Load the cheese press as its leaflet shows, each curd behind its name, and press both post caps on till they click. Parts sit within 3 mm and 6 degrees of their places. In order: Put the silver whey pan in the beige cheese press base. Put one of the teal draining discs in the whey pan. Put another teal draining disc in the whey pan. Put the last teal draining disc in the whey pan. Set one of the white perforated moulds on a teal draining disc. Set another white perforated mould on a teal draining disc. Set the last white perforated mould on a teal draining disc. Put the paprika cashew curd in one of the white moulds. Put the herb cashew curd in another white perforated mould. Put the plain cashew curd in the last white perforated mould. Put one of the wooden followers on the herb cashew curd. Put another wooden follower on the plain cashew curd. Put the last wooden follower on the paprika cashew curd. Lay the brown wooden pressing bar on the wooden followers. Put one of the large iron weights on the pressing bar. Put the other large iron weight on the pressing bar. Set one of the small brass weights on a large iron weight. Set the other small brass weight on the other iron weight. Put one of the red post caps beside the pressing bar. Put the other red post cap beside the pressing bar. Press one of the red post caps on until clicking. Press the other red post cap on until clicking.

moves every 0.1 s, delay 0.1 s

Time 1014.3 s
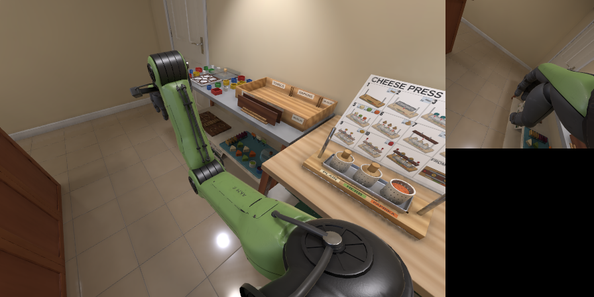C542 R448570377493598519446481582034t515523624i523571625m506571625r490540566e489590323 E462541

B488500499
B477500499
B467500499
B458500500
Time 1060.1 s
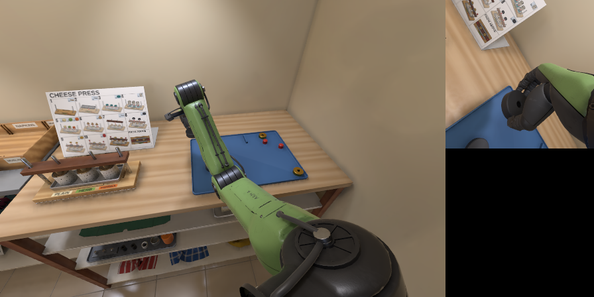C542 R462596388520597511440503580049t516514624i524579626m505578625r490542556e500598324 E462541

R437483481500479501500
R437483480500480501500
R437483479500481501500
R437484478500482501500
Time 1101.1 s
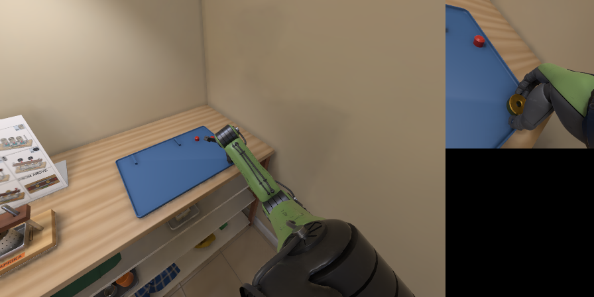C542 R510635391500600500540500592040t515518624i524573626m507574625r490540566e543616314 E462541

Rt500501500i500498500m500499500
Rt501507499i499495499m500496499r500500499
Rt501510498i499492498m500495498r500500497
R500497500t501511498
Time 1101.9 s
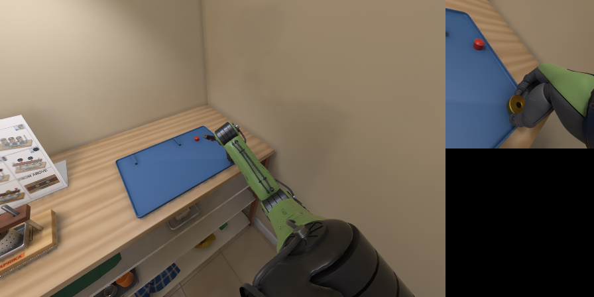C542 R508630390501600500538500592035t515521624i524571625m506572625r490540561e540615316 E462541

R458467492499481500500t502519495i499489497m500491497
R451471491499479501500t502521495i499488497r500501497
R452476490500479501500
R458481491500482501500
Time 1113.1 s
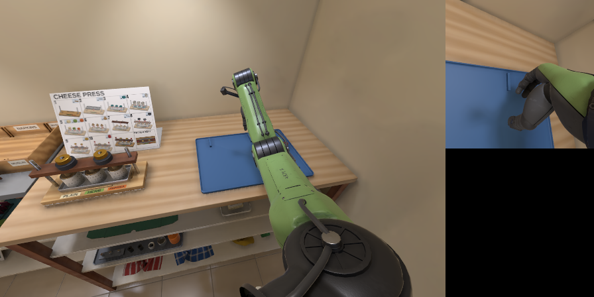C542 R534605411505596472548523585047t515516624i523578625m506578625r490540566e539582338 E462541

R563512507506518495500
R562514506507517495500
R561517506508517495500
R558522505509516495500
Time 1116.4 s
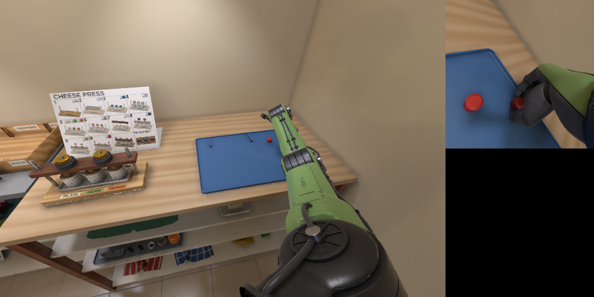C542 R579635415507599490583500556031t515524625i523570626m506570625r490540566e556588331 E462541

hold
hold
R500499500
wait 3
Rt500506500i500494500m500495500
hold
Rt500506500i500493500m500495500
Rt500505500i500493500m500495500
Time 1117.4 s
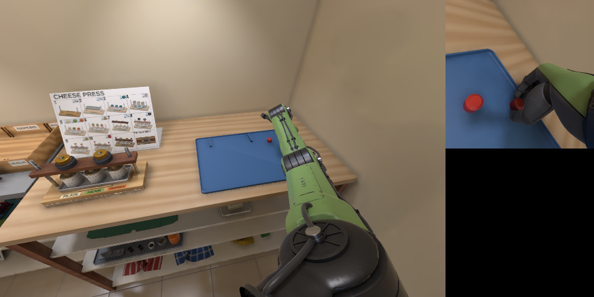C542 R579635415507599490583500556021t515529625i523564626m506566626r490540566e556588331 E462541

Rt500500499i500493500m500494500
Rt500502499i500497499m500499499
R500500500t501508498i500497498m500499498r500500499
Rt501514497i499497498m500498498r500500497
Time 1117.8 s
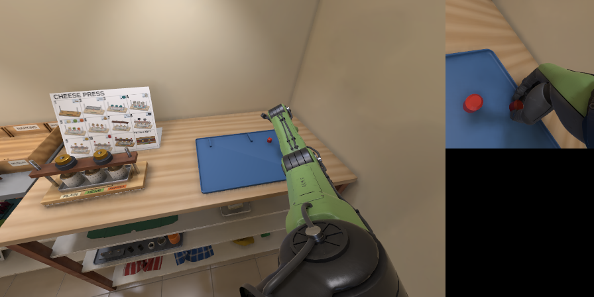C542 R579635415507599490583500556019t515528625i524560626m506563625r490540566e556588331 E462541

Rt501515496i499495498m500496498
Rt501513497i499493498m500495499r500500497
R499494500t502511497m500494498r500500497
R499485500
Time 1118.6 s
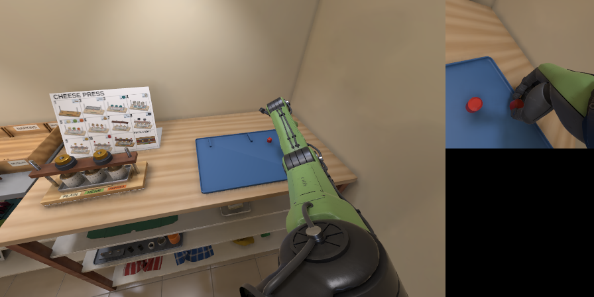C542 R573623415508599489581500559017t515530624i524561626m507563625r490541559e555588332 E462541

R442474489498486500500
R439478489498484501500r500501499
R439480488498482502500
R438482488498480502500
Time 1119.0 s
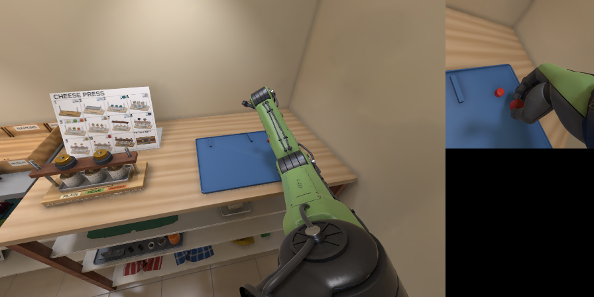C542 R550613410510599489567501574017t515530624i524561626m507563625r490542557e549592331 E462541

R438483487499478502500
R438484486500477501500
R438484485500476501500
R437484484500475501500
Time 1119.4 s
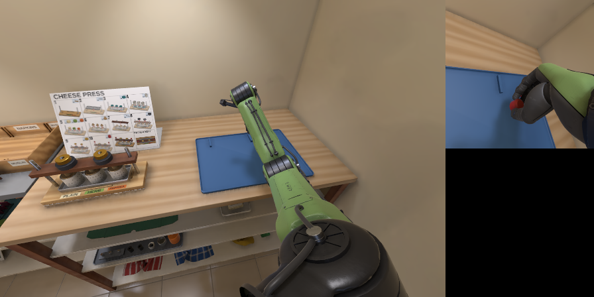C542 R524606404512599492540502592017t515530624i524561626m507563625r490542556e538597331 E462541

R437484483500474501500
R438485483501474501500t502512496r500501499
R438485482501474501500
R438485481501474501500
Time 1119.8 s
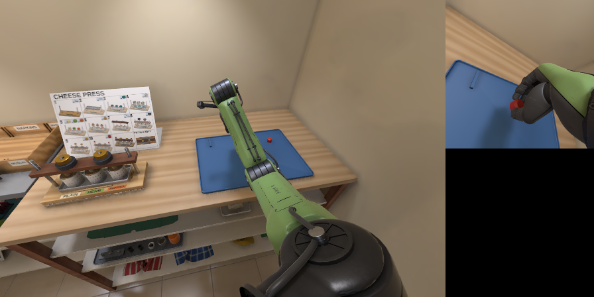C542 R499599397513599498503502600017t515531624i524561626m507563625r490543556e523599330 E462541

R438485479500475501500
R439485479500476501500
R439484478500476501500
R440484477500477501500
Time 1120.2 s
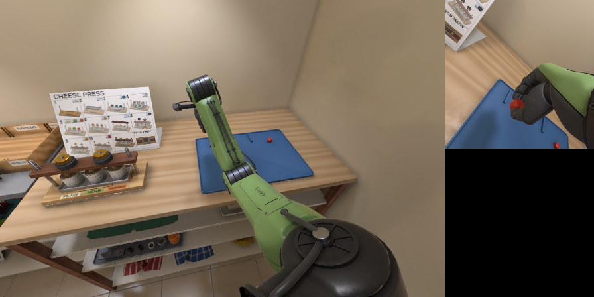C542 R474593389512599503467501595017t515531624i525561626m507563625r490543556e506598327 E462541

R440485476500478501500
R441486476500478501500
R441486475500479501500
R440486474501480502500
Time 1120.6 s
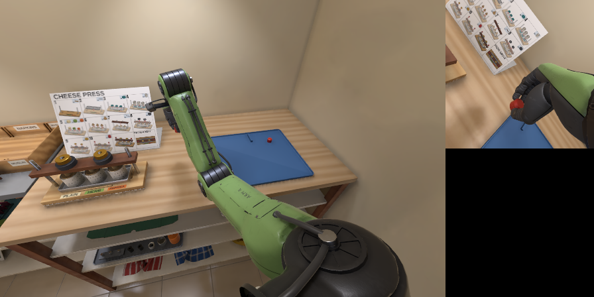C542 R449587379510599507439501579017t515531624i525561626m507563625r490543556e489593321 E462541

R440488474502481502500
R441491473502481502500
R444499474501483501500
R449509477500484500500
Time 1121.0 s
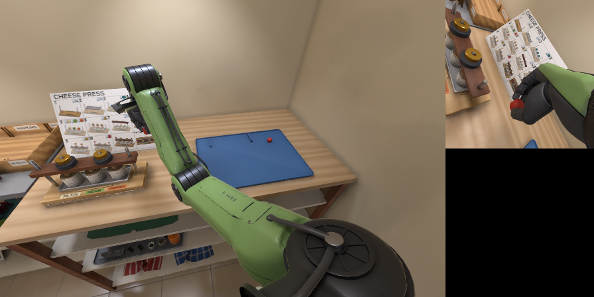C542 R425582369505599511419498559017t515531624i525561626m507563625r490543556e475587314 E462541

R462517483500488499500t503512497i498493498
R480521491500493499500
R493518497500497499500
hold
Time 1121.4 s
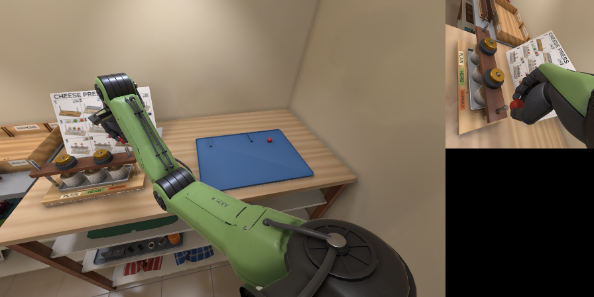C542 R412589363505599511411500546017t517530624i524561626m507563625r490543556e471587309 E462541

R500502499
hold
hold
R499501501499501501500
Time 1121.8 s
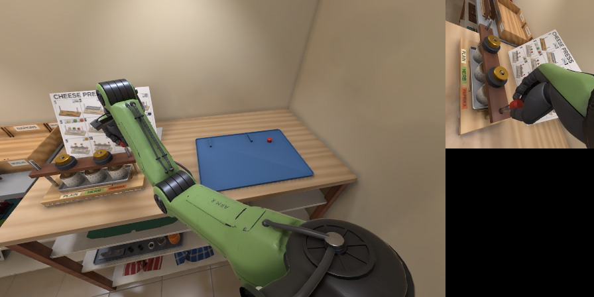C542 R412591363505599511411500546017t517530624i524561626m507563625r490543556e471588309 E462541

R498503501498503501500t500512497m499496499
R499505501498503501500
R499506500498502501500
R500507500
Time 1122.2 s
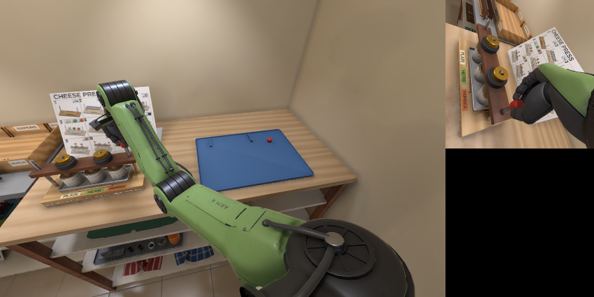C542 R411592363505600509413500549017t516531624i524561626m506563625r490543556e471589309 E462541

R500508500
R500509500500500500500
R500508500
R500505500
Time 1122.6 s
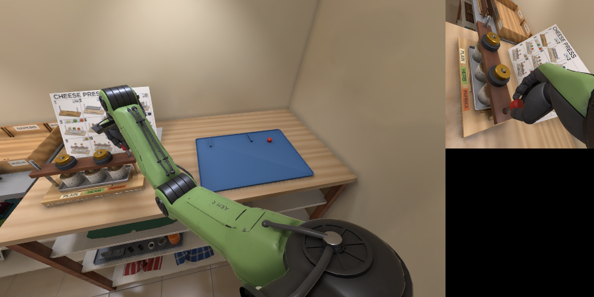C542 R411596363504600508413500549017t516531624i524561626m506563625r490543556e472591308 E462541

hold
hold
hold
Rt501506499i499496499m500497499
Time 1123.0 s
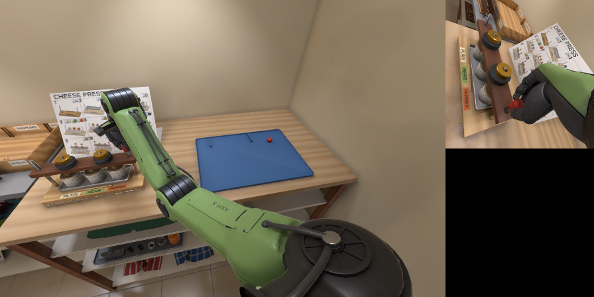C542 R411596363504600508413500549017t516531624i524561626m506563625r490543556e472591308 E462541

Rt499500500i500499500m500499500
Rt500499500i500502500m500502500
Rt500498500i500503500m500503500
Rt500497500i500504500m500504500
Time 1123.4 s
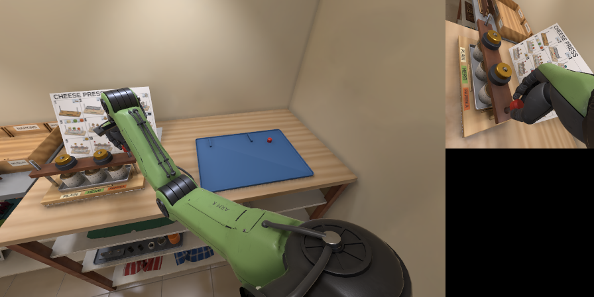C542 R411596363504600508413500549020t515529625i524563626m506565626r490543556e472591308 E462541

Rt500494500i500508500m500506500r500499502
Rt500496500i500506500m500504500r500499505
Rr500499505
Rr500499505
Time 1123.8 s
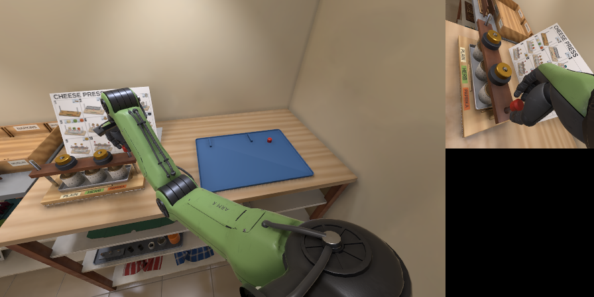C542 R411596363504600508413500549031t515524625i524570626m506570626r490542559e472591308 E462541

Rr500499505
R500494500i500499500r500499504
R500485500m501500500r500499503
R508477505499504500500
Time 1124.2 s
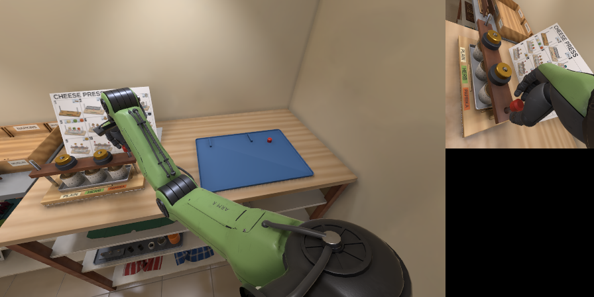C542 R411595363504600508413500549031t515524625i524570626m506570626r490541565e471589309 E462541

R523474514498510500500
R539479523497515499500
R549491529495518497500
R554502532494518495500
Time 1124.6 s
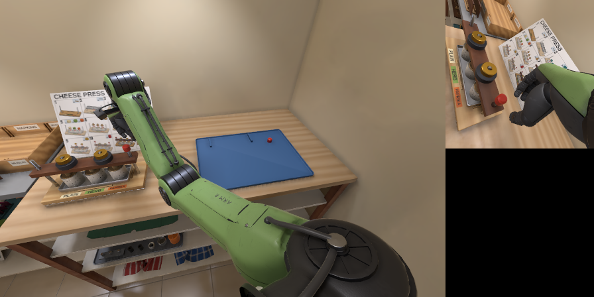C542 R422586370506600504422502562031t515524625i524570626m507570626r490540566e477585317 E462541

R556508532494518494500
R557511531495518494500
R557512531495519495500
R558512530496519495500
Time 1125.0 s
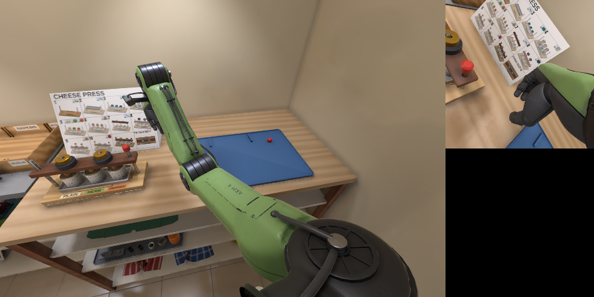C542 R445589382514599493442514580031t515524625i524569626m507570626r490540566e489586325 E462541

R559512529497519495500
R559513528498518496500
R559513527498519496500
R560513525499519496500
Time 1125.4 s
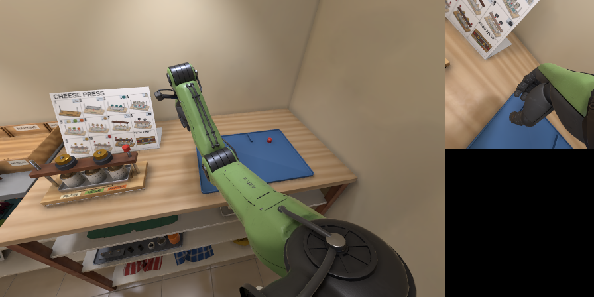C542 R469594394517597485466520592031t515524625i524569626m507570626r490540566e503586332 E462541

R561513524500519496500
R561513523500518496500
R561513522501518497500
R561513521502518497500
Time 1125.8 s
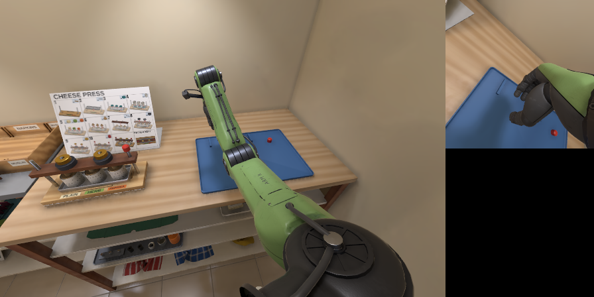C542 R494600404517596479494523597031t515524625i524569626m507570626r490540566e518586336 E462541

R561513520503518497500
R561513519504518498500
R561514518505518498500
R561514517506518498500
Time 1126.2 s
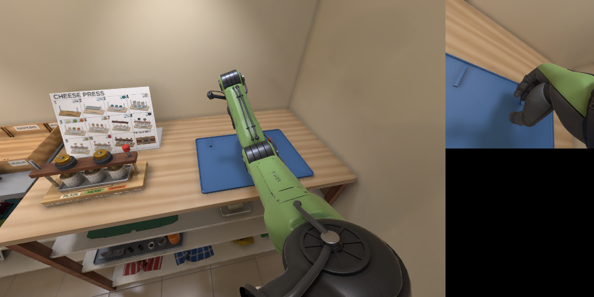C542 R520605413514597479521518596031t515524625i524569626m507570626r490540566e531585337 E462541

R561515516506518498500
R560518515507517498500
R558520515509516498500
R553526513509515499500
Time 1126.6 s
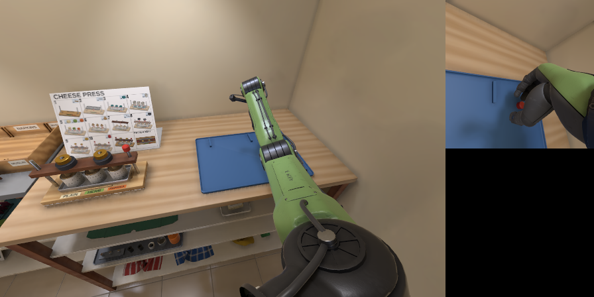C542 R545612420512598484545509589031t515524625i524569626m507570626r490540566e543584336 E462541

R543532510508513500500
R529533506506509500500
R514528503504505500500
R503519501
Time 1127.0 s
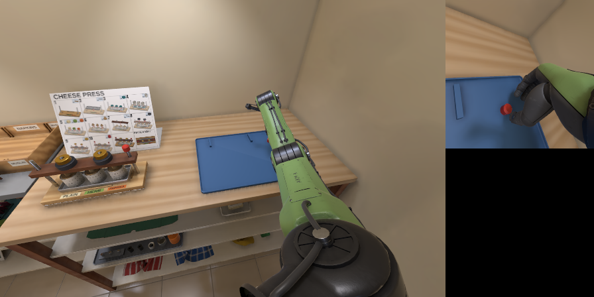C542 R561625424510599492559500581031t515524625i524569626m507570626r490540566e548586334 E462541

R499509499
hold
hold
hold
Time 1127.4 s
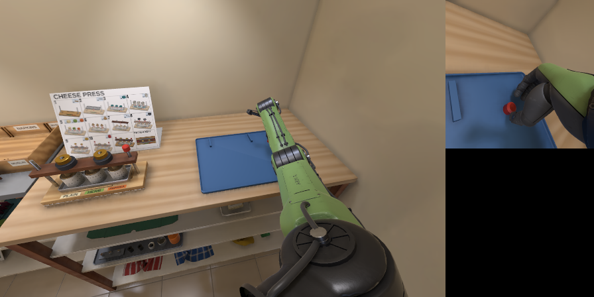C542 R561628424510599493560500580031t515524625i524569626m507570626r490540566e548587334 E462541

R500506500
R500513500500499500500
R500516500
R500515500499499500500
R500509500
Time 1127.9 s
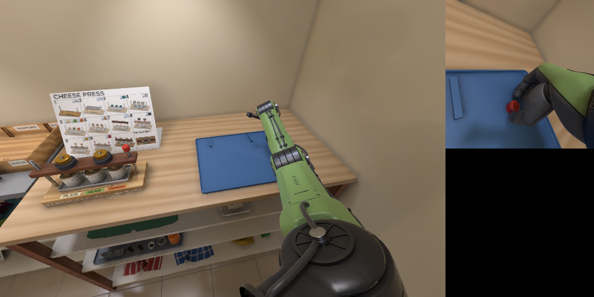C542 R561633424510599493559500581031t515524625i524569626m507570626r490540566e548589333 E462541

hold
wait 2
Rt500506500i500493500m500494500
hold
Rt500506500i500492500m500494500
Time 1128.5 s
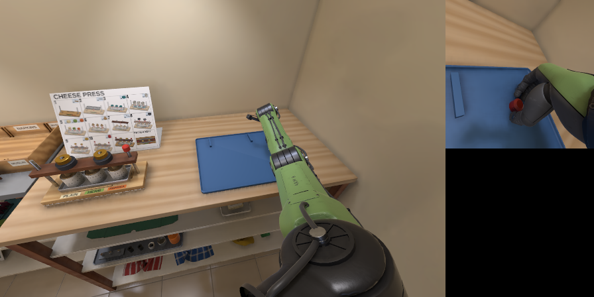C542 R561635424510599492558500581025t515527625i524566626m507567626r490540566e547589333 E462541

Rt500505500i500492500m500494500
Rt500500499i500497499m500494500
Rt500504499i499496498m500499499
Rt501510497i499495498m499498498r500500499
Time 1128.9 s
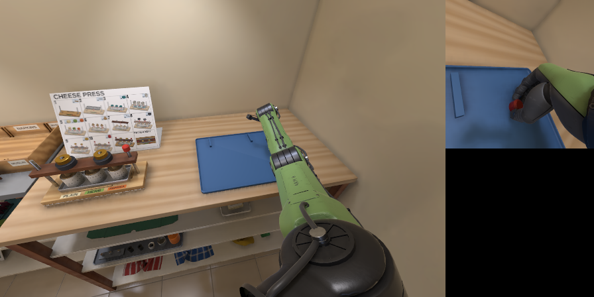C542 R561635424510599492558500581019t515527625i524560626m507561626r490540566e547589334 E462541

Rt501515497i499494499m499497498r500500497
R499495500t502515496i499493498m500495498
R498485500m500495498r500500497
R490474502500497500500t501512497i498492497r500500497
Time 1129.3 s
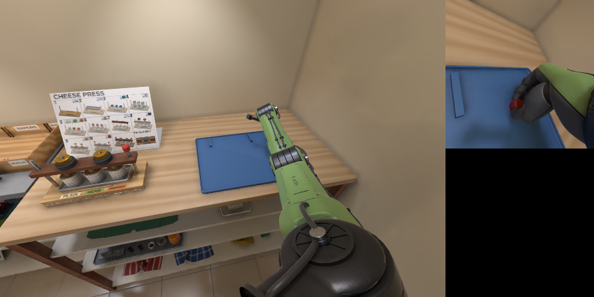C542 R561634424510599492558501581016t515530625i524560626m506562625r490540563e548588334 E462541

R476466503499492500500
R464464504499488500500r500500497
R457467504499486500500
R460474504499487501500r500501497
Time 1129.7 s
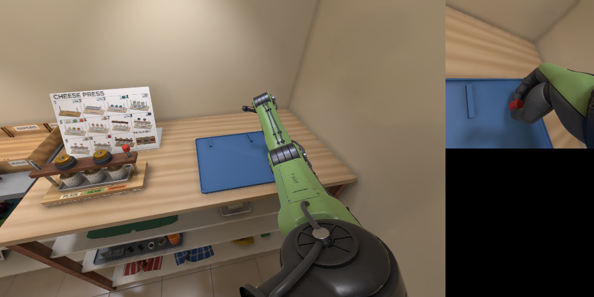C542 R550620426511599493548501588017t515530625i524560626m506562625r490540559e543586336 E462541

R470482503500490501500
R483490502500494500500
R493496501500497500500r500501499
hold
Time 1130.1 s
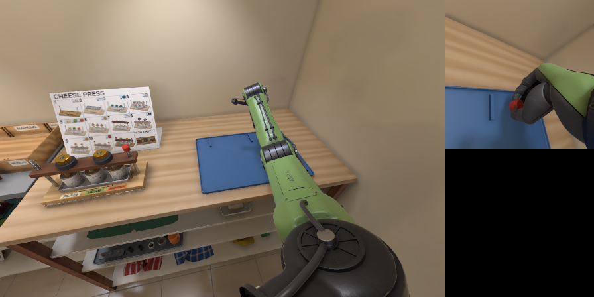C542 R540613427511599494536502593017t515530625i524560626m506562625r490541557e539584337 E462541

hold
Rr500501499
hold
B500500501
B500500506
B500500516
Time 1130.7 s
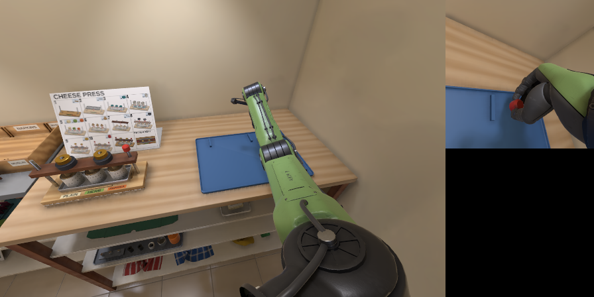C542 R540614427511599494536502593017t515530625i524560626m506562625r490543556e539584337 E462541

B500500529
R498500500 B500500542
R497500500 B500500552
B500500561
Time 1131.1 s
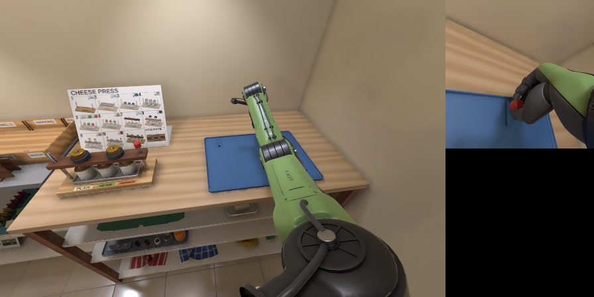C542 R539614427511599494536502593017t515530625i524560626m506562625r490543556e536584337 E462541

B500500568
R499499499 B500500574
B500500578
B500500581
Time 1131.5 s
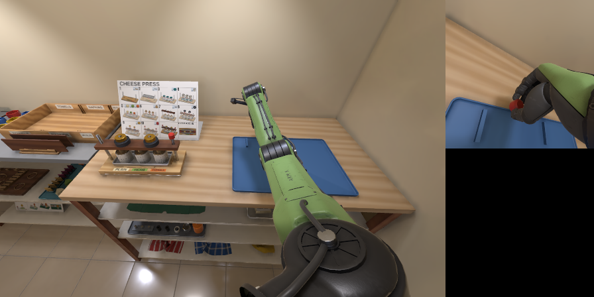C542 R539614427511599494536502593017t515530625i524560626m506562625r490543556e535584338 E462541

R499500500 B500500581
B500500580
B500500576
R500499500 B500500571
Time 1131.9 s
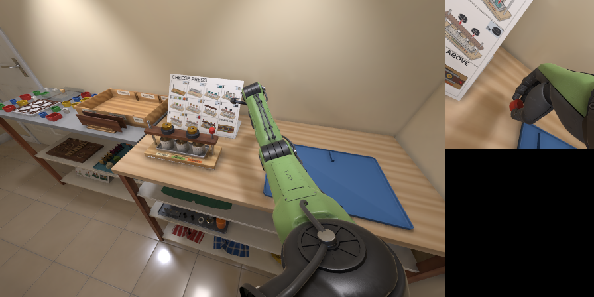C542 R539614427511599494536502593017t515530625i524560626m506562625r490543556e536585337 E462541

R500499500500500500500 B500500564
R501499500 B500500556
Rt502513496i499493498 B500500546
R501500500 B500500534
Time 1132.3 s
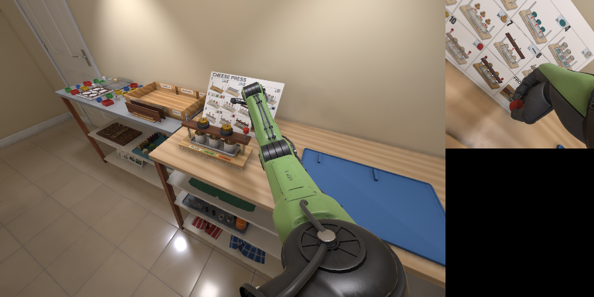C542 R539614427511599494536502593017t515530625i524560626m506562625r490543556e537584337 E462541

R501500500 B500500523
R502500500 B500500511
R502499500
hold
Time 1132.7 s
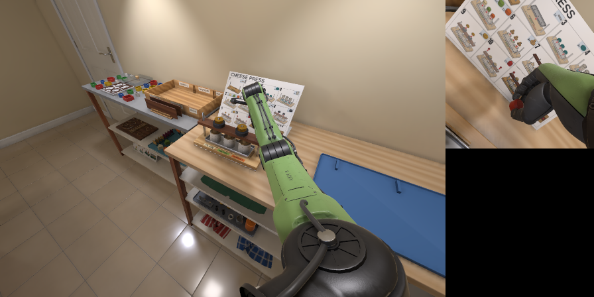C542 R540614427511599494536502593016t515530624i524560626m506562625r490543556e539584337 E462541

hold
hold
hold
R491495501500497500500
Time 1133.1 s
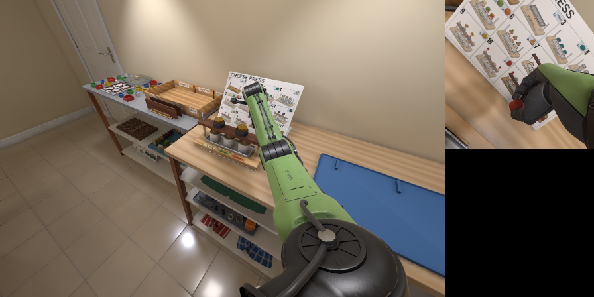C542 R540613427511599494536502593016t515530624i524560626m506562625r490543556e539584337 E462541

R480490502500493500500
R466484503500488500500
R455480504499483500500
R446475504500480500500
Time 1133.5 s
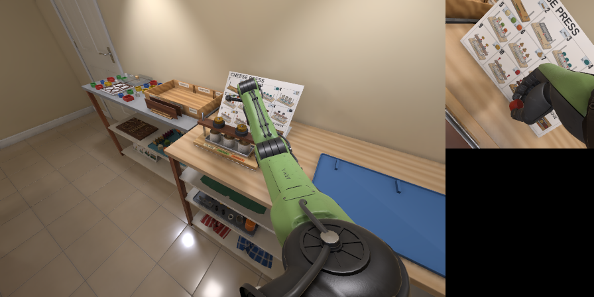C542 R527608428512599495520502598016t515530624i524560626m506562625r490543556e532582338 E462541

R443473504500480500500
R441472502500480500500
R441472501501480500500
R440473500501480501500
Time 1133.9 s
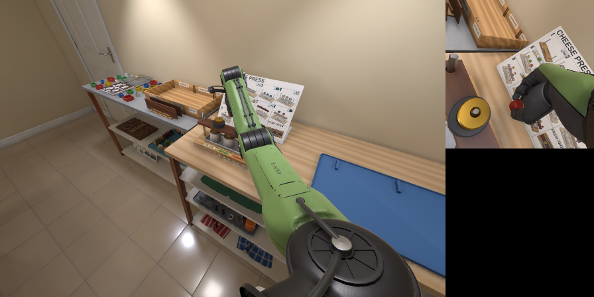C542 R503596429513599499491502600016t515530624i524560626m506562625r490543556e519574340 E462541

R441475499501481501500
R443479498501483501500
R449486497501486501500
R465499498501491500500
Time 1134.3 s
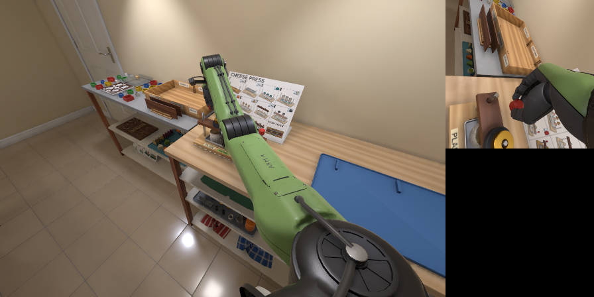C542 R480588429512599503467501594016t515530624i524560626m506562625r490543556e507563340 E462541

R482510499500495500500
R494510501
R498503501
hold
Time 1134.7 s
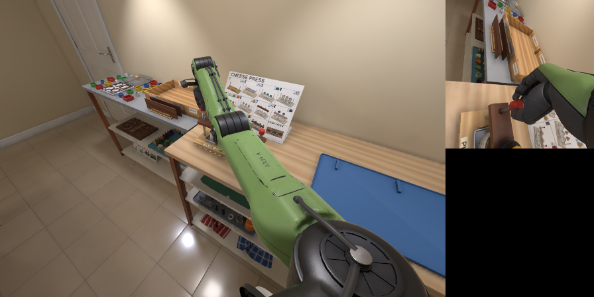C542 R475591428512599504463501593016t515530624i524560626m506562625r490543556e505562339 E462541

hold
R500504500
R499508501500501501500
R499510501
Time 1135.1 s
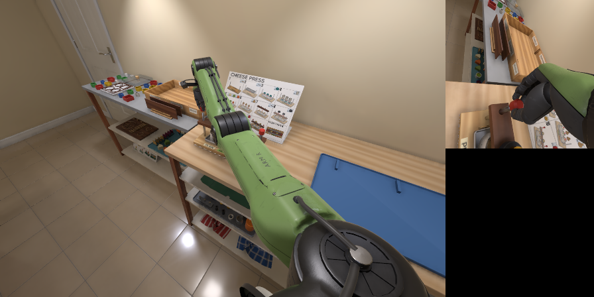C542 R475592429511599504463501593016t515530624i524560626m506562625r490543556e505563339 E462541

R500509500500501501500
R500509500500501500500
R500508500500501500500
hold
